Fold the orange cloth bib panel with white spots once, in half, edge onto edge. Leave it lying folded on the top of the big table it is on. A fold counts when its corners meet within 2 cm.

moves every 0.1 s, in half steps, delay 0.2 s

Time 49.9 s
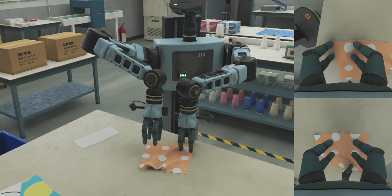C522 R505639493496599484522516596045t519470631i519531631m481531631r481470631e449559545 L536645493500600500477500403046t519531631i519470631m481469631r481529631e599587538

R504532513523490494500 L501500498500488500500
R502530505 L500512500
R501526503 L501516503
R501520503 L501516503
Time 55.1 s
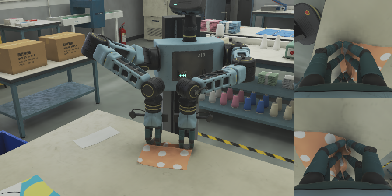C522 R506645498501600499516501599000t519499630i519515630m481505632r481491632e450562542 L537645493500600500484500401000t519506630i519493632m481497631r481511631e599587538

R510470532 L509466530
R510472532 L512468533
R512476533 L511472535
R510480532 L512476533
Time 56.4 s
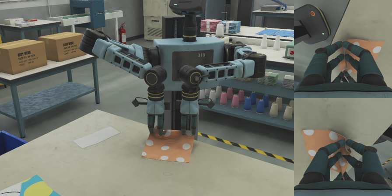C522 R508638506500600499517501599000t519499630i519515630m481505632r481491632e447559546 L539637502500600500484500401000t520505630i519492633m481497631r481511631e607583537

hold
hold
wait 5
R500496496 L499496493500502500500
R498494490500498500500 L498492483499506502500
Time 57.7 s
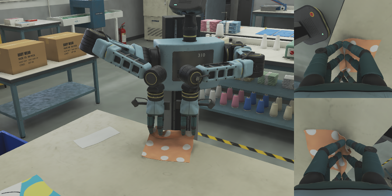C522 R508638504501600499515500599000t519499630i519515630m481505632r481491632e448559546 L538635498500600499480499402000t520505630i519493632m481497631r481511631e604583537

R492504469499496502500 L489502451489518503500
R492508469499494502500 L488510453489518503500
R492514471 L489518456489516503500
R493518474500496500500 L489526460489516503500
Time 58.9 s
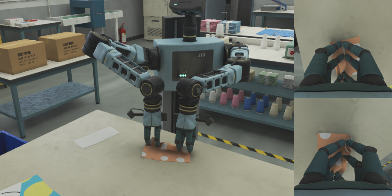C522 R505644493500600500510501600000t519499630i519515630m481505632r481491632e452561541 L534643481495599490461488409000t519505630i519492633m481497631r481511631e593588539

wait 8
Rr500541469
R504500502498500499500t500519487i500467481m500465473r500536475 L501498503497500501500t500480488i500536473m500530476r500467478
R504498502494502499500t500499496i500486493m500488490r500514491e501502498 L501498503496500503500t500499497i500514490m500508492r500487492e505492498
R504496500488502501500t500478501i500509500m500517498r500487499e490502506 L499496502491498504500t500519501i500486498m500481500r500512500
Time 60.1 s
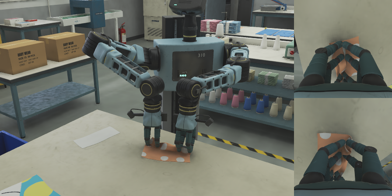C522 R505644493500600499510501600000t519499630i519515630m481505632r481491632e452561541 L533644481495599489461488409000t519505630i519492633m481497631r481511631e593588539

R502492501481504501500t500475502i500517502m500525499r500478500 L499492502486498506500t499521502i500477499m500473501r500520501
R502490501478504502500t500473502i500521503m500528500r500474501 L501490503483496507500t499526502i500474500m500471501r500524502
R502488501476506503500t500486500i500513501m500517500r500485500 L501488503483496507500t500513501i500484500m500484500r500514501
R504488502476506503500t500495500i500505500m500506500r500494500 L502488501483496507500t500505500i500494500m500494500r500505500
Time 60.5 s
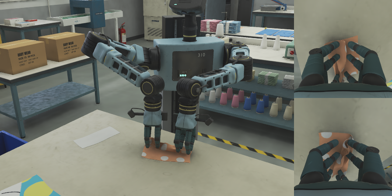C522 R505643492499600491511509599035t519474632i519526631m481525631r481475631e450561543 L533643481493598482463481409035t518526631i519475631m481475631r481526631e597586538

R501488503474506502500r500500499 L502488501482496509500
R501488503474504502500t500501500r500501500 L502486501482496509500
R501488503475504505500 L502486501482496509500m500501500
R502488501475504505500 L502488501481496506500
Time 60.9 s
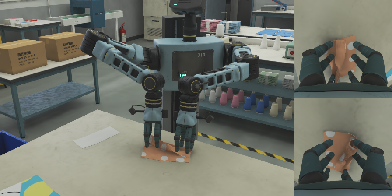C522 R505641492497597477514523596045t519469631i519531631m481531631r481469631e448559545 L533641480490596473466471411046t518531631i519469631m481469631r481531631e603584537

R500490500475506505500 L500492500481496506500
R501492498478506504500 L501492498483496507500
R501494498480504503500 L500494500486496506500
L500494500
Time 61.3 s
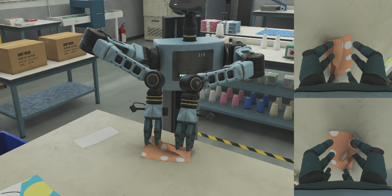C522 R504640491494593465516536592045t519470631i519531631m481531631r481470631e448558547 L533640480487592463469461413046t518531631i519469631m481469631r481531631e607583537

R502496501
hold
hold
hold
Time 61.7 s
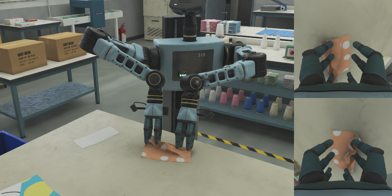C522 R504639491493591460517541590045t519470631i519531631m481531631r481470631e448558547 L532639479486590459471457415046t518531631i519469631m481469631r481531631e608583537

R502494501
R501488498
R500484496
R498482490
R496484482
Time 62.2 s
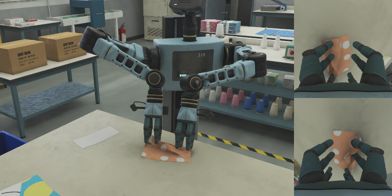C522 R504638490493591460517541590045t519470631i519531631m481531631r481470631e447557547 L532639480486590459471457415046t518531631i519469631m481469631r481531631e608583537

R492486476
R491490470
R487496468
R488502471
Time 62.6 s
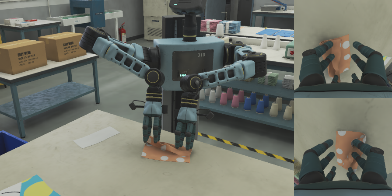C522 R503636487493591460517541590045t519470631i519531631m481531631r481470631e448557547 L532639480486590459471457415046t518531631i519469631m481469631r481531631e608583537

R489504474
R493504483
R496500491
hold
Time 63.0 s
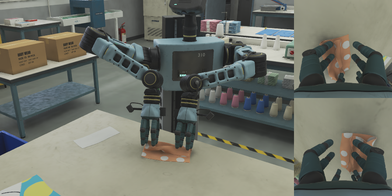C522 R501637482493591460517541590045t519470631i519531631m481531631r481470631e448558546 L532639480486590459471457415046t518531631i519469631m481469631r481531631e608583537

hold
hold
hold
hold
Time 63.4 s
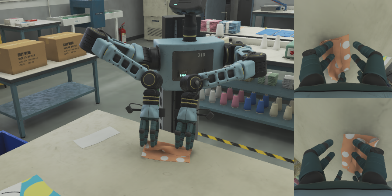C522 R501637481493591460517541590045t519470631i519531631m481531631r481470631e448558546 L532639480486590459471457415046t518531631i519469631m481469631r481531631e608583537

hold
R506498510501502498500
R510500519505504494500
R517504523507504490500
R522510523509506487500
R522516514509506487500
R520520506510506489500
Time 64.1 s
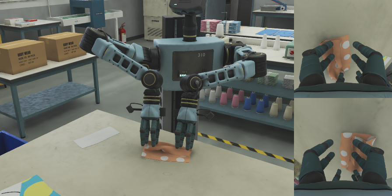C522 R503637484495592462519538590045t519470631i519531631m481531631r481470631e448558547 L532639480486590459471457415046t518531631i519469631m481469631r481531631e608583537

R513518493506504492500
R507512483
R500506475501500498500
R494500468501500503500e511508483
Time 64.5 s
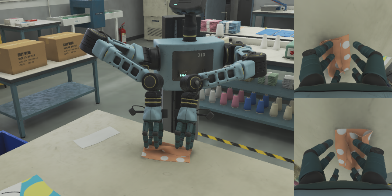C522 R505640484500594467524532591045t519470631i519531631m481531631r481470631e449559545 L532639479486590459471457415046t518531631i519469631m481469631r481531631e608583537

R492498464
R491498461502500505500
R491500461501500507500
R490500463501500507500
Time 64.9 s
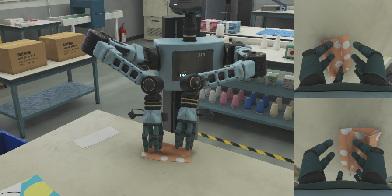C522 R504641478499595468524532592045t519470631i519531631m481531631r481470631e451560542 L532639480486590459471457415046t518531631i519469631m481469631r481531631e608583537

R493502467501500507500
R492502473
R496500482
R497500492
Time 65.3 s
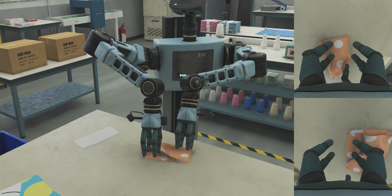C522 R503641473496595469523532592045t519470631i519531631m481531631r481470631e454560539 L532639480486590459471457415046t518531631i519469631m481469631r481531631e608583537

hold
hold
hold
R498486508504500500500
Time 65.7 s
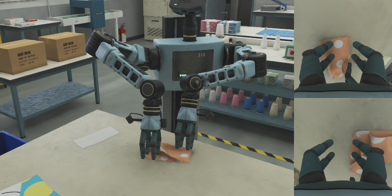C522 R502641471495595468523532592045t519470631i519531631m481531631r481470631e455560539 L532639480486590459471457415046t518531631i519469631m481469631r481531631e608583537

R495474518513500498500
R489468535520500497500
R483474554524500497500
R479484570527500496500
R474498579527500496500
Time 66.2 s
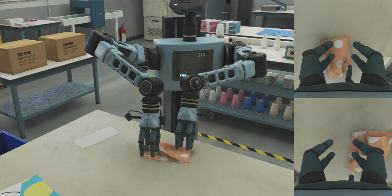C522 R501638474496597475523525594045t519470631i519531631m481531631r481470631e452559541 L532639479486590459471457415046t518531631i519469631m481469631r481531631e608583537

R475512577527500496500
R478522568524500497500e470524518
R485530551522500496500
R491534534520500497500
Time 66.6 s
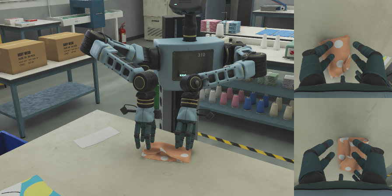C522 R497638486499599489524511596045t519470631i519531631m481531631r481470631e447561546 L532639480486590459471457415046t518531631i519469631m481469631r481531631e608583537

R495532518514500498500
R498528508
R501522503
R502516501
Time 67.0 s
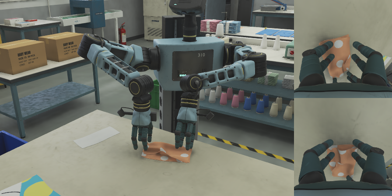C522 R495643491500600499524501597045t519470631i519531631m481531631r481470631e446564545 L532639479486590459471457415046t518531631i519469631m481469631r481531631e608583537

hold
hold
hold
hold
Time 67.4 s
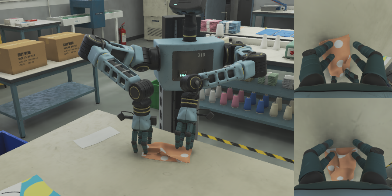C522 R495646491500600499524500597045t519470631i519531631m481531631r481470631e446564544 L532639480486590459471457415046t518531631i519469631m481469631r481531631e608583537

hold
R500500500500502500500t500493500i500507500m500507500r500493500
R498500499500504500500t500492500m500509500r500492500
R497500496500506500500m500509500r500493500
R497498496500506500500m500508500
R497498496500506500500i500502500
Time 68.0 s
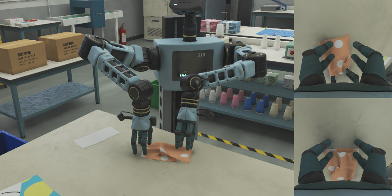C522 R495646490500600500525500597058t519463631i519536631m481537631r481464631e446565544 L532639480486590459471457415046t518531631i519469631m481469631r481531631e608583537

R497498496499506502500
Rm500501500
Rm500498500
Rm500496500
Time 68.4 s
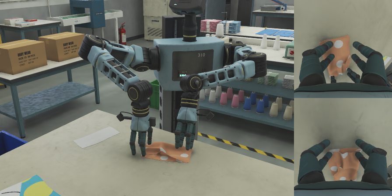C522 R494646489500600500528500596060t519462631i519538631m481542631r481462631e447564544 L532639480486590459471457415046t518531631i519469631m481469631r481531631e608583537

hold
Rm500496500
hold
hold
R501486503m500498500 L504480502
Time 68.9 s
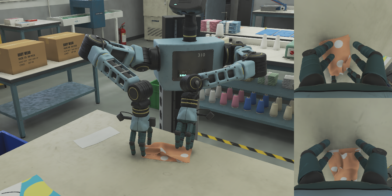C522 R494646489500600500529501596060t519462631i519538631m481538631r481462631e447564544 L532639480486590459471457415046t518531631i519469631m481469631r481531631e608583537

R504472502499500497500 L507460499
R509456500501498494500m500499500 L522440496503500499500
R519446494501498489500m500501500 L542428493
R538448484503496481500 L567428488505500498500
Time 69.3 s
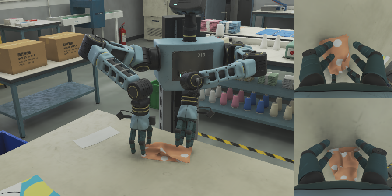C522 R494643489501600499528500596060t519462631i519538631m481537631r481462631e446564545 L533634479486590459471457415046t518531631i519469631m481469631r481531631e609581537

R559456474505494473500 L587434485506500497500e555472506
R576472467507492470500 L601444480508500497500e561472509
R583482462507492470500 L603452480508500497500
R578492464505494473500e545504458 L599460479
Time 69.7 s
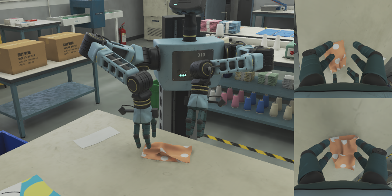C522 R502636486513599502525494597060t519462631i519538631m481537631r481462631e449563543 L545624477487592462470460413046t518531631i519469631m481469631r481531631e617576538

R570498469504494475500e542504463 L588466483505500498500
R552502478503496477500 L573476486506500497500
R535504485501496480500 L557484491506500497500
R518502491500498487500 L536490496
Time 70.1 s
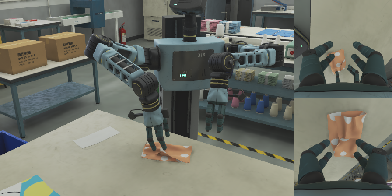C522 R514635480526596506521488597060t519462631i519538631m481537631r481462631e455563537 L560618473488593466470464412046t518531631i519469631m481469631r481531631e626574540

hold
L508498502
hold
hold
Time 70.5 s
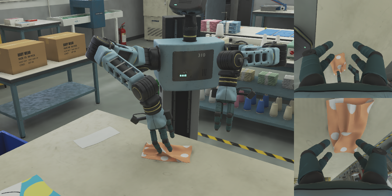C522 R516635479532594507519487597060t519462631i519538631m481537631r481462631e455565536 L564617473489594467469466411046t518531631i519469631m481469631r481531631e628574540

hold
R501500503t500512500i500488500m500488500r500512500
R502502501
R502504501t500512500i500488500m500488500r500512500
R502506501t500512500i500488500m500488500r500512500
Rt500512500i500488500m500488500r500512500
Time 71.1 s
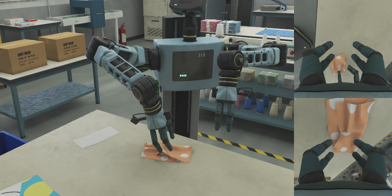C522 R516636479532594507519487597041t519472631i519529631m481529631r481471631e455565536 L564617472489594467469466411046t518531631i519469631m481469631r481531631e628574540

R501504503t500504499i500494499m500493499r500507499
R501504503t500513495i500480493m500480493r500520493
R501506503t500504498i500494498m500494498r500506498
Rt500512496i500484493m500484493r500516493
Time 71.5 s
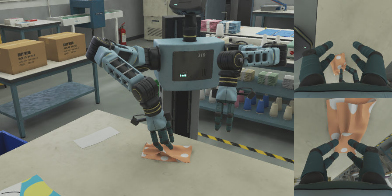C522 R516637479532594507519487597019t519483631i519518631m481517631r481482631e455565536 L564617472489594467469466411046t518531631i519469631m481469631r481531631e628574540

R501504503t500498501i500501501m500500501r500499501
R501506503t500505499i500491497m500491497r500509497
R503508504t500493503i500509505m500509504r500492504
R504508502i500509504
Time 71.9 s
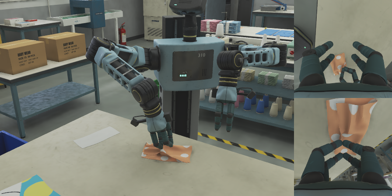C522 R516638479532594507519487597000t519490628i519506627m481507628r481493628e455565536 L564617472489594467469466411046t518531631i519469631m481469631r481531631e628574540

R504510502
R502512501t500498501
R501514503
R501516503e510496494
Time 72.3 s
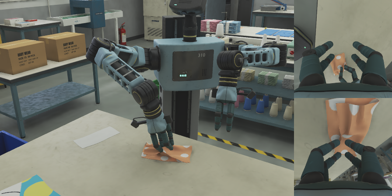C522 R516640479532594507519487597013t519485631i519514631m481514631r481486631e456566535 L564617472489594467469466411046t518531631i519469631m481469631r481531631e628574540

R501516503e513494493
R501514503
R501512503
hold
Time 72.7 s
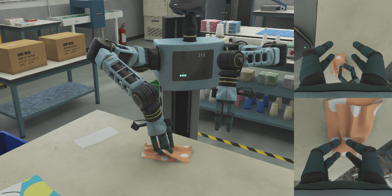C522 R516642479532594507519487597014t519485631i519515631m481515631r481486631e457565535 L564617472489594467469466411046t518531631i519469631m481469631r481531631e628574540

hold
hold
hold
Rt500505500i500496500m500495500r500504500
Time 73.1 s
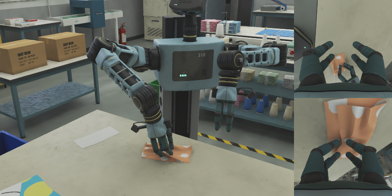C522 R516644479532594507519487597014t519485631i519515631m481515631r481486631e457565534 L564617472489594467469466411046t518531631i519469631m481469631r481531631e628574540

R501500503
Rt500505500i500495500m500495500r500505500
Rt500505500i500495500m500495500r500505500
R503500504t500505500i500495500m500495500r500505500
Rt500505500i500495500m500495500r500505500
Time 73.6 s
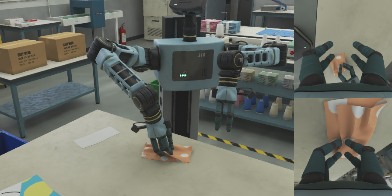C522 R516644479532594507519487597005t519490631i519511631m481510631r481490631e457566534 L564617472489594467469466411046t518531631i519469631m481469631r481531631e628574540

Rt500505500i500495500m500495500r500505500
R501498503t500506500i500494500m500495500r500505500
R500496500t500504499i500495499m500494500r500506500
R500494500t500508496i500489495m500491496r500509496
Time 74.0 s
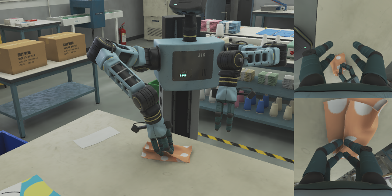C522 R516644479532594507519487597000t519493632i519509632m481507632r481493632e457566534 L564617472489594467469466411046t518531631i519469631m481469631r481531631e628574540

R500494496t500520489i500473484m500475485r500525485
R500494491t500529482i500461472m500463472r500537472
R498494487t500532479i500457467m500460467r500540467
R497494485i500458466
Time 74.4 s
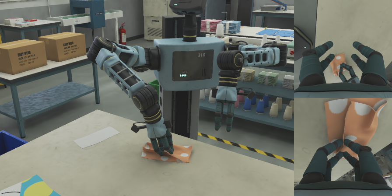C522 R516643478532594507519487597000t519493633i519509632m481505632r481495632e457565534 L564617472489594467469466411046t518531631i519469631m481469631r481531631e628574540

R496496487
R496498487
R498500487
R498500490
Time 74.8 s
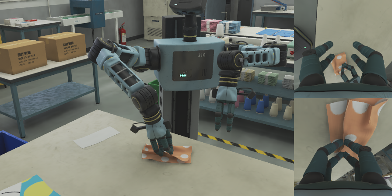C522 R516643476532594507519487597000t518495632i519509633m481505632r481496632e458566533 L564617472489594467469466411046t518531631i519469631m481469631r481531631e628574540

Rt501528481i500460468
hold
hold
hold
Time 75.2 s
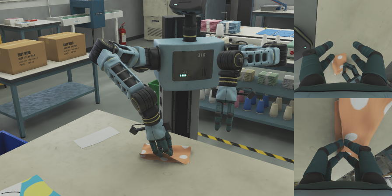C522 R515643474532594507519487597000t518496631i519506632m481505632r481496632e459566532 L564617472489594467469466411046t518531631i519469631m481469631r481531631e628574540

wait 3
R503498504504496500500
R505498503507494499500
R509498505510490498500
R511498506511488497500
R511498506511488497500
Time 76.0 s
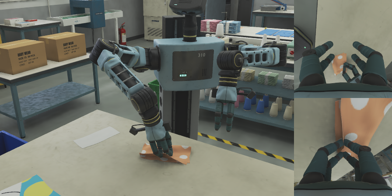C522 R515643474532594510517484597000t518496631i519506632m481505632r481496632e461567531 L564617472489594467469466411046t518531631i519469631m481469631r481531631e628574540

R511500506511490497500
hold
R504500505504496500500
hold
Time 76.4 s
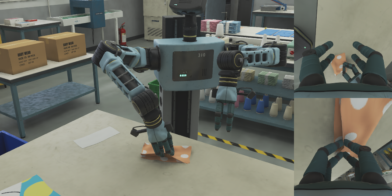C522 R517643475533593517511478597000t518496631i519506632m481505632r481496632e463569529 L564617472489594467469466411046t518531631i519469631m481469631r481531631e628574540

hold
hold
R501498498496502500500t501527481m500461468r500538468
R500498496492502503500t501518488i500471479m500472479r500528479
R499496493489504503500t500498497i500495494m500496494r500504494
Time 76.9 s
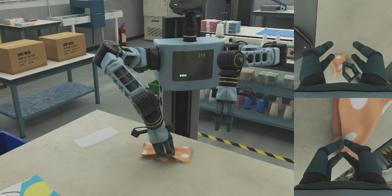C522 R517643475533593519510477597000t518496631i519506632m481505632r481496632e464569529 L564617472489594467469466411046t518531631i519469631m481469631r481531631e628574540

R499496493487504502500t500484500i500513499m500515499r500485499
R499498493487504502500t500482500i500517500m500517500r500483500
R499498493487504502500t500483501i500518501
R498498495487504502500t500493501i500509501
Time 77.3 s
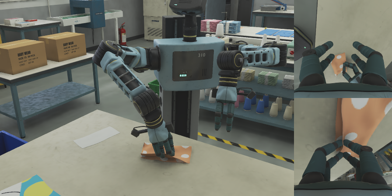C522 R517643473532594513512483598007t518488630i519511630m481511630r481490630e463568530 L564617472489594467469466411046t518531631i519469631m481469631r481531631e628574540

R498498495487504502500t500499500i500502500m500503500
R499498497488504501500
R499498497488502501500i500499500
hold
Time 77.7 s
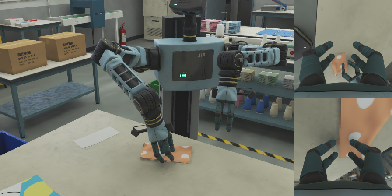C522 R516643472531595506514489598030t518477631i519523631m481522631r481478631e461566531 L564617472489594467469466411046t518531631i519469631m481469631r481531631e628574540

R502498501495502502500
hold
hold
hold
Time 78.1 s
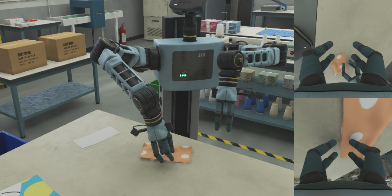C522 R516643471531595501515494599029t518478631i519522631m481522631r481478631e460566532 L564617472489594467469466411046t518531631i519469631m481469631r481531631e628574540

hold
R501480503t500488500i500512500m500513500r500487500
R498460504t500484500i500516500m500516500r500484500
R493432505499500502500
